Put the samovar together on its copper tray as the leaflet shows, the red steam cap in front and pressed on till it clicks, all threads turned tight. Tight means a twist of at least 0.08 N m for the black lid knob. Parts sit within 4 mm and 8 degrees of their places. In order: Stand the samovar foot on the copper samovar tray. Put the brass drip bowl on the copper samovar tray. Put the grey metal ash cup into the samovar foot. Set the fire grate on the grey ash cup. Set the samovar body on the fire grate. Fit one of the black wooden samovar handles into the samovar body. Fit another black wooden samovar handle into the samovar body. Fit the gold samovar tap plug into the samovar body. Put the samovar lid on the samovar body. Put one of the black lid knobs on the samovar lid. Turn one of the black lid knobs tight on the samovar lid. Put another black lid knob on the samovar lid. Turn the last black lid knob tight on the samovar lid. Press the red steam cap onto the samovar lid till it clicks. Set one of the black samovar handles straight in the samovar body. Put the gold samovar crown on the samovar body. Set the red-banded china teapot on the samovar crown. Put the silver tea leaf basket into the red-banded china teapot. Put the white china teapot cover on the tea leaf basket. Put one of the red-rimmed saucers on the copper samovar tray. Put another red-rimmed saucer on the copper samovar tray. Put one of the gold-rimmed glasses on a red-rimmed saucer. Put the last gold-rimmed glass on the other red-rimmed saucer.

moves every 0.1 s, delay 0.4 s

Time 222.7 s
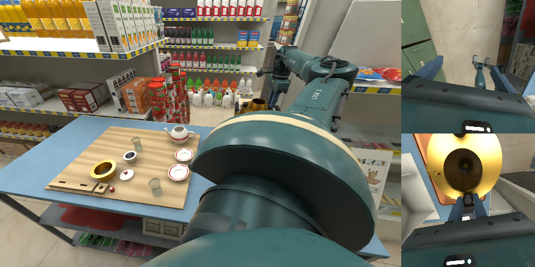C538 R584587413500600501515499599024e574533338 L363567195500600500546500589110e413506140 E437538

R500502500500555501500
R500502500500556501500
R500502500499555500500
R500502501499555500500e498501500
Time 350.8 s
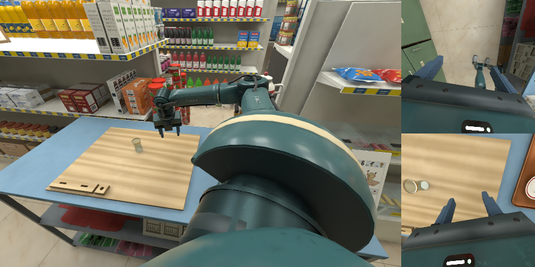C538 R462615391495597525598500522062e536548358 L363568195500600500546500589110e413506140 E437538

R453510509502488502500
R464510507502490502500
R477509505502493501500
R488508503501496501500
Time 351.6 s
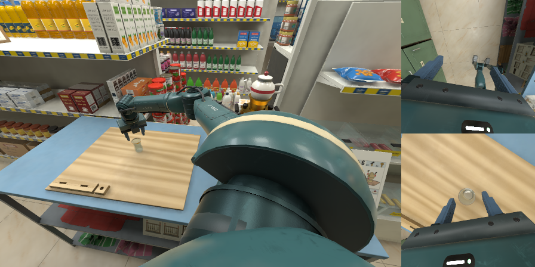C538 R419623398482594527582500557062e497555355 L363568195500600500546500589110e413506140 E437538

hold
hold
R500504501
R499508501500500501500
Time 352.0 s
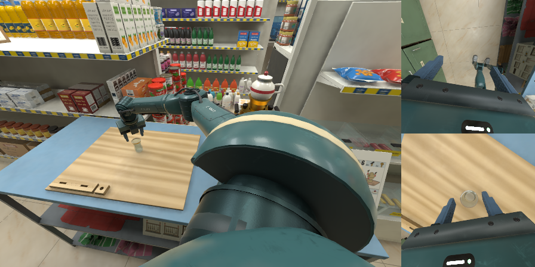C538 R418624399481594527581500558062e496555355 L363568195500600500546500589110e413506140 E437538

R499511501
R500511501
R500512500
R500511499
R500508500
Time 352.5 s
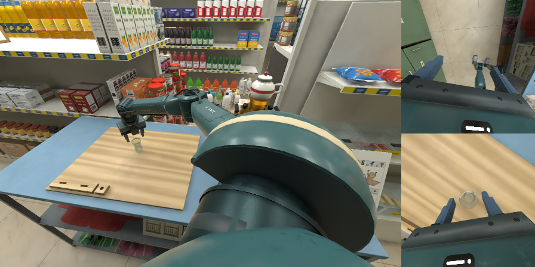C538 R418625399480594528581500558062e495556354 L363568195500600500546500589110e413506140 E437538

R500505500500500500479
R500503500
hold
hold
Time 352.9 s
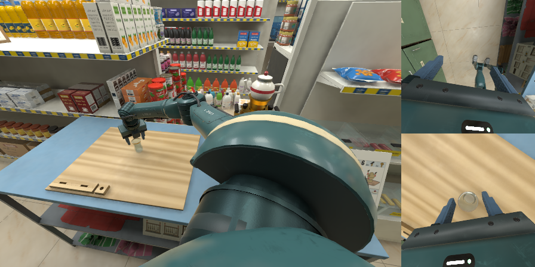C538 R418630399480594528581500558062e494558353 L363568195500600500546500589110e413506140 E437538

R500499500
R500494500
R503489500500500500496
R516487499500499500500
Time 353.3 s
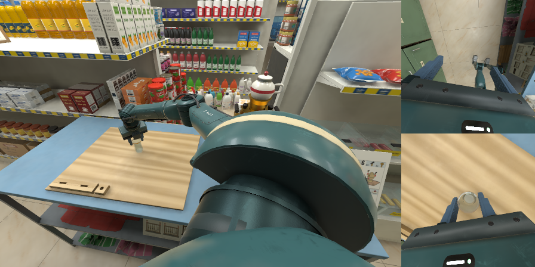C538 R418632399480594528581500558045e494559353 L363568195500600500546500589110e413506140 E437538

R532488499500498500500
R548491499500497500500
R558494498499496500500
R563496498499495500500
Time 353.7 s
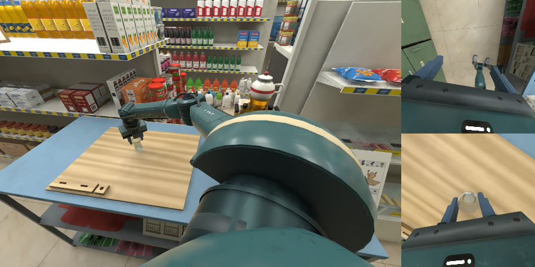C538 R418629399480594528581500558044e495558354 L363568195500600500546500589110e413506140 E437538

R563497497499495500500
R564499497499496499500
R564499497500496499500
R565499498500496500500
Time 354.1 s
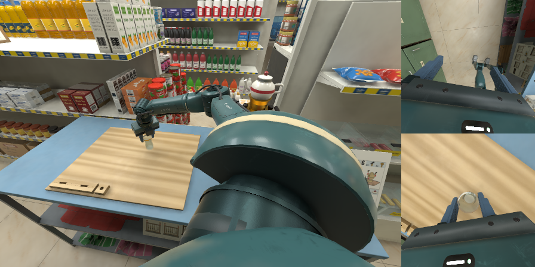C538 R436626398479594527579500562044e516554359 L363568195500600500546500589110e413506140 E437538

R564499498499495500500
R563499498499495500500
R563499497500496500500e544482477
R563499497500496500500e542483473
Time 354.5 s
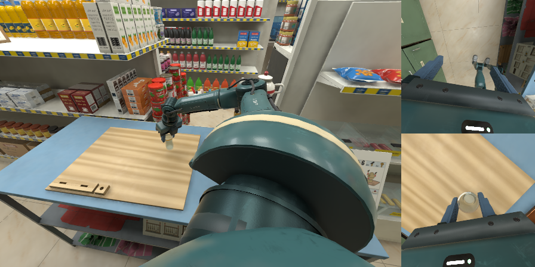C538 R463625397477594525575500566044e542548357 L363568195500600500546500589110e413506140 E437538

R563499497500496500500e536485473
R562501498499496499500e532488473
R558502498499496499500
R547503499500496500500
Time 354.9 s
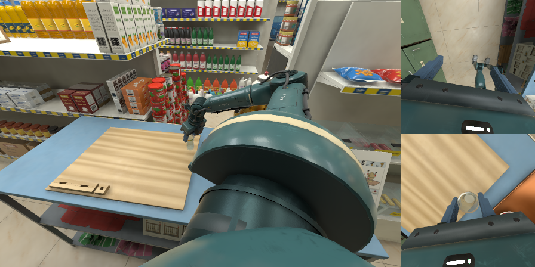C538 R486624396475594524571501571044e562541348 L363568195500600500546500589110e413506140 E437538

R537505499
R524506499
R514506499500499499500
R506504500
